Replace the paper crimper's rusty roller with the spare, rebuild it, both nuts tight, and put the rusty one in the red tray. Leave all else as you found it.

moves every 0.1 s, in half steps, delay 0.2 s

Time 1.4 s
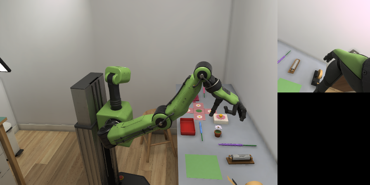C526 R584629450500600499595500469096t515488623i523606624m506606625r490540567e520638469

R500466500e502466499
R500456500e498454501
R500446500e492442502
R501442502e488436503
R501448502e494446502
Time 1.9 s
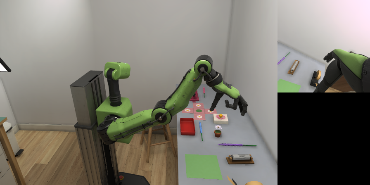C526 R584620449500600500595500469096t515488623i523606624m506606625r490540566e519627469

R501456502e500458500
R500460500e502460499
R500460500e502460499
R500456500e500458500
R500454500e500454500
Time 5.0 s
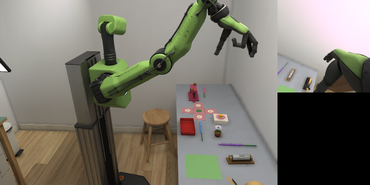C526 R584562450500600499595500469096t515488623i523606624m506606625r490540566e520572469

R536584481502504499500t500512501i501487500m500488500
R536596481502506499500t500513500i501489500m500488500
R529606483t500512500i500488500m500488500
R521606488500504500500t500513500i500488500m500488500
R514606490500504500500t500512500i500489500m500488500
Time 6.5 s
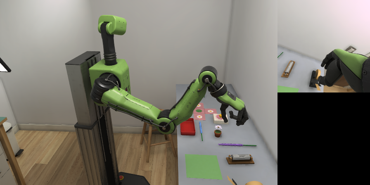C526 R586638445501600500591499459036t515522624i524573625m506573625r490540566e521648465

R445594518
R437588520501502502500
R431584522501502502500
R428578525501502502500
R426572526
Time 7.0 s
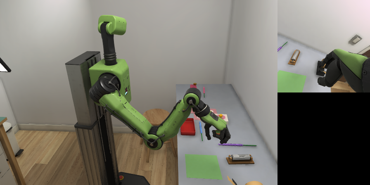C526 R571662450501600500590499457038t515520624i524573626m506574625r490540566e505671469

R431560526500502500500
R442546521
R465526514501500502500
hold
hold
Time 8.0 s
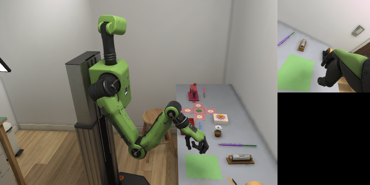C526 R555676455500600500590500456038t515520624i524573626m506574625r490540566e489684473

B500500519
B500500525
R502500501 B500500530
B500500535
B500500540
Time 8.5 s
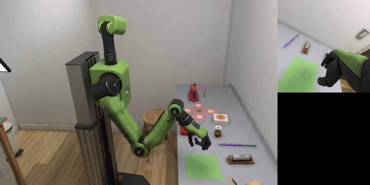C526 R561676464500600500593500462038t515520624i524573626m506574625r490540566e494684477

B500500546
B500500551
B500500555
B500500558
B500500563
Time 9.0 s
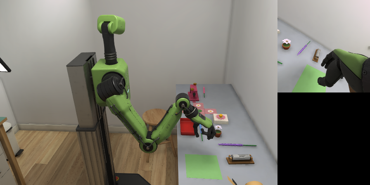C526 R572676484500600500598500479038t515520624i524573626m506574625r490540566e504684486

B500500567
B500500571
R499500502 B500500574
B500500578
B500500581
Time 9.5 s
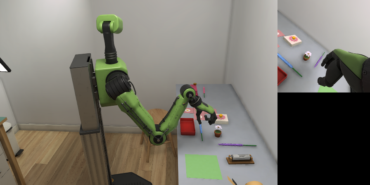C526 R582676516500600500600500503038t515520624i524573626m506574625r490540566e515684502

R501500502 B500500583
B500500585
B500500587
B500500589
B500500589
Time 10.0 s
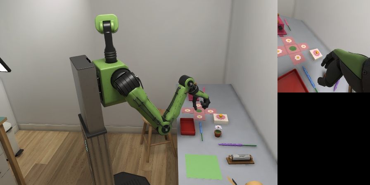C526 R583676558500600500595500532038t515520624i524573626m506574625r490540566e523684524

B500500591
B500500591
B500500591
B500500591
B500500591
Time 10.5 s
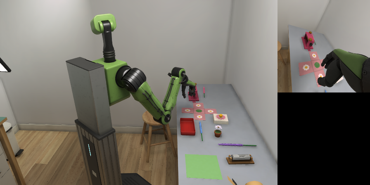C526 R570676601500600500579500561038t515520624i524573626m506574625r490540566e524684550

B500500590
B500500589
B500500587
B500500585
B500500583
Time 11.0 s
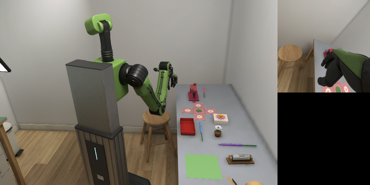C526 R544676637500600500556500583038t515520624i524573626m506574625r490540566e517684574

B500500580
B500500577
B500500574
B500500571
B500500566
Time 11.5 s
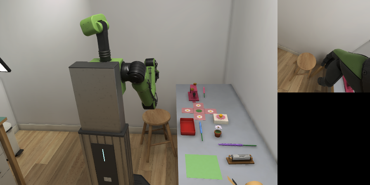C526 R513676661500600500530500595038t515520624i524573626m506574625r490540566e505684593

B500500562
B500500558
B500500554
R500498500 B500500549
B500500544
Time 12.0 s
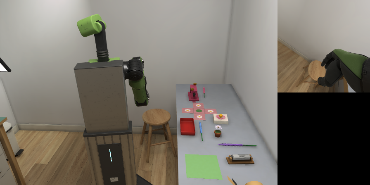C526 R484676673500600500509500600038t515520624i524573626m506574625r490540566e492684605

B500500539
B500500534
B500500528
B500500523
R502500499 B500500518
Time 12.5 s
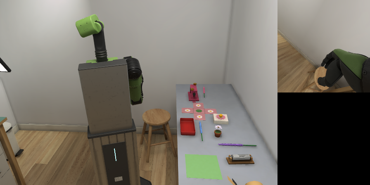C526 R466675677500600500495500600038t515520624i524573626m506574625r490540566e482684611

B500500513
B500500507
hold
hold
hold
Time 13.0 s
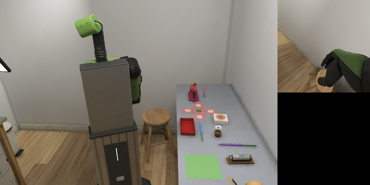C526 R461675678500600500491500600038t515520624i524573626m506574625r490540566e480684612

B502500500
B508500500
B518500500
B528500500
B538500500
B546500500
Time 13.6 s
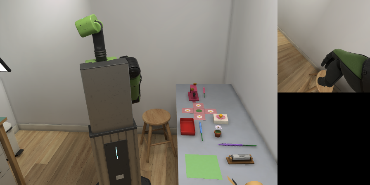C526 R459675683500600500491500600038t515520624i524573626m506574625r490540566e478684618

B553500500
B559500500
B565500500
B569500500
B572500500
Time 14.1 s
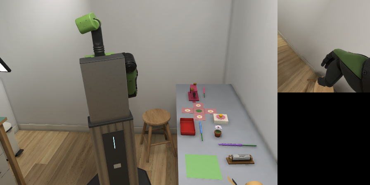C526 R453675711500600500491500600038t515520624i524573626m506574625r490540566e472684645

B573500500
B573500500
B572500500
B569500500
B564500500
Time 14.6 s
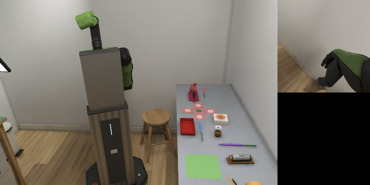C526 R444675747500600500491500600038t515520624i524573626m506574625r490540566e463684682

B559500500
B552500500
B545500500
B536500500
B527500500
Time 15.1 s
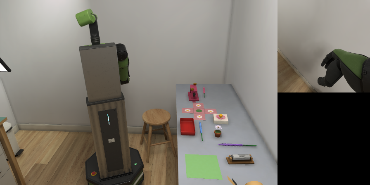C526 R437676776500600500491500600038t515520624i524573626m506574625r490540566e456684710

B518500500
hold
B501500496
B498500488
B497500477
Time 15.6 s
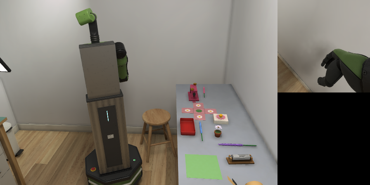C526 R435676784500600500491500600038t515520624i524573626m506574625r490540566e454684718

B496500467
R502500501 B496500458
B495500449
B494500442
R501500498500500500500 B493500434
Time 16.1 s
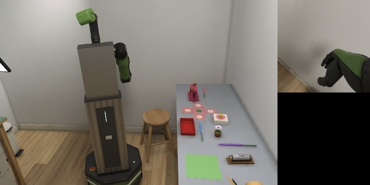C526 R452675779500600500504500600038t515520624i524573626m506574625r490540566e463684712

R501500498 B492501429
B491501423
B491501420
B491501416
B491501415
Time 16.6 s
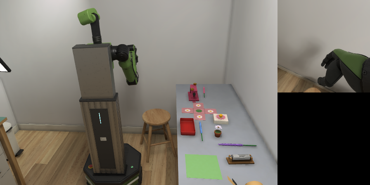C526 R486676762500600500530500596038t515520624i524573626m506574625r490540566e479684694

B491501415
B491501415
B491501416
B491501420
B492501424
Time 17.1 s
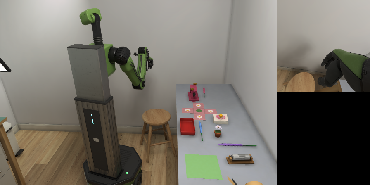C526 R518676732500600500557500582038t515520624i524573626m506574625r490540566e491684669

B492501429
B493501436
B494501444
B495501451
B496501459
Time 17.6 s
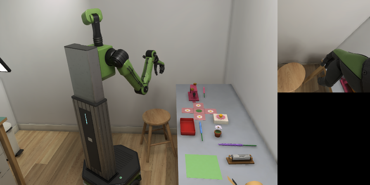C526 R537675701500600500575500566038t515520624i524573626m506574625r490540566e495684647

R501500502 B497501469
B498500478
B499500488
R499500502
hold
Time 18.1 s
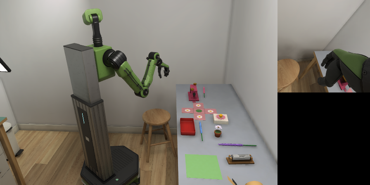C526 R542675687500600500582500558038t515520624i524573626m506574625r490540566e495684638

hold
hold
hold
R523504493498510501500
R549510484497520503500
R571514473497530503500
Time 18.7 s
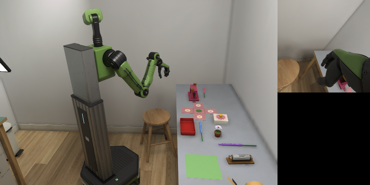C526 R542676687500600500582500557038t515520624i524573626m506574625r490540566e496684637

R582516466497534503500
R586514458498536501500
R587512454498538501500
R585510448500538500500
R586506444499538498500
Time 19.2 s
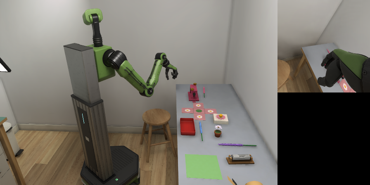C526 R561679679497600497595504532038t515520624i524573626m506574625r490540566e508679629

R582504439499536498500
R579500435499536496500
R576498432501538496500
R573496429503538495500
R565494435503532495500
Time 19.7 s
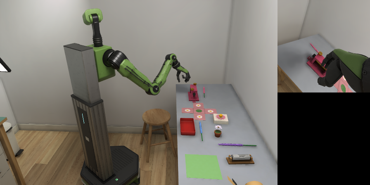C526 R583681665497600498600503499038t515520624i524573626m506574625r490540566e518672620

R549494446501526496500
R528496467
R508498485499506498500
hold
hold
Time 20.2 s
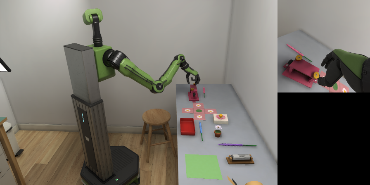C526 R596679652500600500597500477038t515520624i524573626m506574625r490540566e523667615

hold
R501508502504506499500
R501516502510512497500
R499528502515518494500
R499534502519522493500
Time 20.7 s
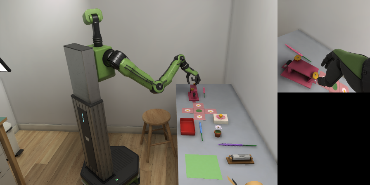C526 R596681652500600502597500474038t515520624i524573626m506574625r490540566e522668614

R496538501521524492500
R498538499521524492500
R498534499518520491500
R498526499514514492500
R498514499
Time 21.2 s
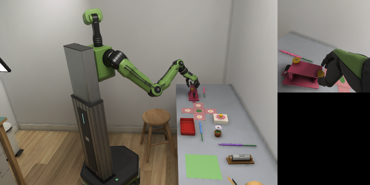C526 R596689653509598518590500455038t515520624i524573626m506574625r490540566e517673609

R500506500502502499500
R500500500
hold
hold
hold
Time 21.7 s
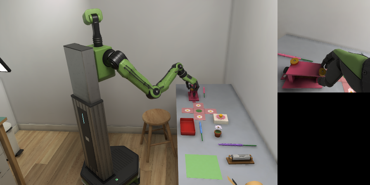C526 R595692653512597522587500452038t515520624i524573626m506574625r490540566e516674608

Rt500505500i500494499m500496500
hold
Ri500495500m500496500
Rt500503500i500496500m500496500
Rt500503500m500496500
Ri500496500m500496500
Rt500503500i500501500m500496500
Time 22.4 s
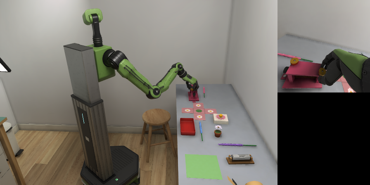C526 R595692653512597522588500452026t515526624i524566625m506568625r490540566e516674608

Rt500503500i500501500m500496500
Rt500504500m500496500
Rt500504499i500497499m500498499
Rt501514496i499492498m500493497r500500497
Rt502523492i498488497m500489495
R501500502494492502500t502524491i498488497m500489495r500500497
R503500503482478509500t503527489i498487496m499488494r500500497
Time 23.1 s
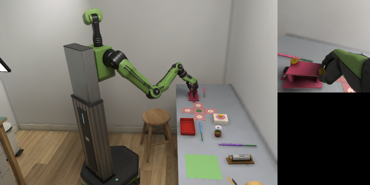C526 R595692653512597522588500452019t515530624i524565625m506563625r490540564e516674608

R504500505472468512500t503526490
R504500507472462512500r500500497
R504500505473460508500m500489495r500501497
R502500506474460505500t503527489i498486496m501488495
R502500506476460503500t502526489i498487496r500501497
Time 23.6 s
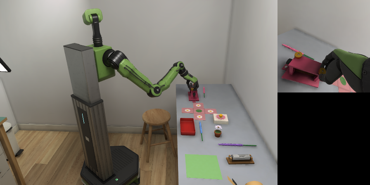C526 R595692653502600505596500473017t516531624i523564625m505562624r490541560e518672613

R502500506476462503500t502525490
R500500506477462500500t503529488i498485495m499486494r500501498
R500500506477462498500t503533485i498483494m499484492
R500500506483470499500t504536482i497482493m499483491r500501499
R499500504491484498500
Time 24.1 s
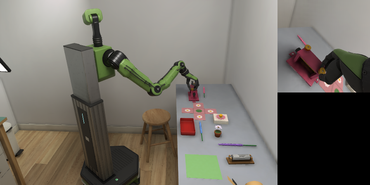C526 R596692653502599484600500508017t516531624i524564625m506562625r490542556e518672614

hold
hold
R498498501500500500500t503528488i498486495m500487493
R494498500t501510497i500495499m500495498
R490498503t500499500i500501500m500501500
R487498504t500497500i500501500m500502500
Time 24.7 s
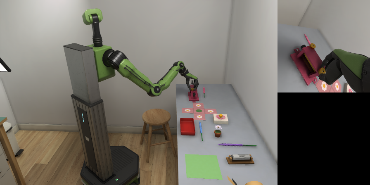C526 R595692653505597478598499519017t515532623i523564625m505562625r490543556e518672614

R484498509504504501500t500496500i499502500m500502499
R483498513509510502500t500495500i499502500m500501499
R483500521514516504500t500494500i500503499m501500498r500498505
R484500525518518503500t500496501i500503500r500499505
R484500532520516503500i501502500m502493497r500500506
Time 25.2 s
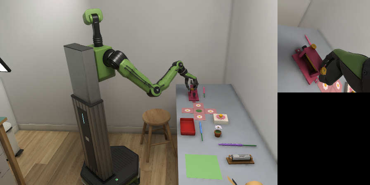C526 R593692655503598482599499515030t515527623i523570625m504574627r490543556e517673615

R489500528517516501500i500499501m502491497r500499506
R527500500516526499500i500498500m502492497
R566500470516538499500m501499500r500499503
R558500456510536499500m500502501
R520500461504524501500r500500501
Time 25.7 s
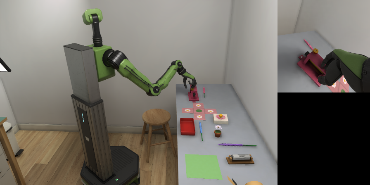C526 R595692660501600496600499496030t515524624i523570626m507568624r490540565e519671617

R497500461500518500500
R498500457499516498500t495504499
R510500455499516498500t491505499
R512502463498512501500t490511498
R474502483498506501500t494516498
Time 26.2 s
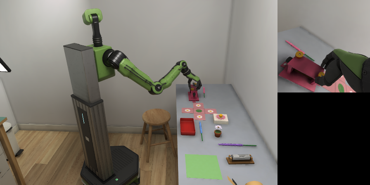C526 R599691651500600500597500476042t521513625i523570625m506570625r490540566e521669612

R428502504500500500500t499510499
R433498526500490500500t502501500
R471496537500482500500t503497501
R501500548500476500500t503496501
R503502562500474500500i501494500
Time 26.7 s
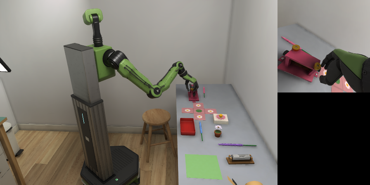C526 R591691649500600500597500475030t513527624i523574626m506570625r490540566e517673609

R492500567501474502500i501489499
R488500558500480500500i500488498
R524500518500496500500i500497499m501487498
R566500475500512500500i500501500m500493499
R558500456500518500500i500503501m500499500
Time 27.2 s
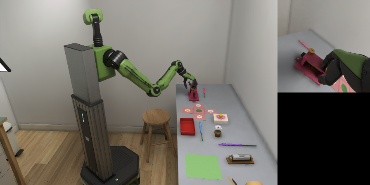C526 R591692661500600500600500494031t515524624i523567625m507572625r490540566e517673617

R521502458500518500500
R499498461499518498500
R500500456499518498500t495504499
R510502455498514501500t491506499
R510502464498510501500t489512498
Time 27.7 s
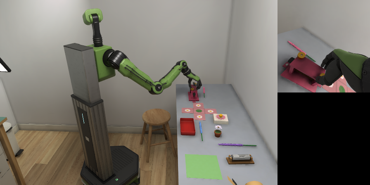C526 R599691653500600500598500478038t523517625i523570626m507569625r490540566e521669613

R473500485500506500500t493517498
R427500507t499509499
R434498525500490500500t502500500
R473498537500482500500t503497501
R501500548500476500500t503496501
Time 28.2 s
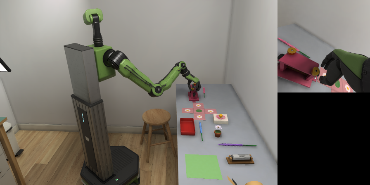C526 R592692648500600500596500472027t511528624i523570626m507569625r490540566e517673609

R503502562500474500500i501495499
R492500567501474502500i501489498
R480500562501478502500i501489498
R482500539500486500500i501497500m500487498
R493500512i500501501
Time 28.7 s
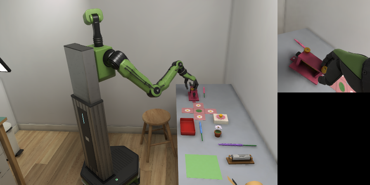C526 R591691659500600500600500491035t515524625i523569625m507579627r490540566e516674616

R501502498m500499500
Rm500501500
R508498498500502500500i500501500m500502500
R541498482500510500500
R572498462500518500500
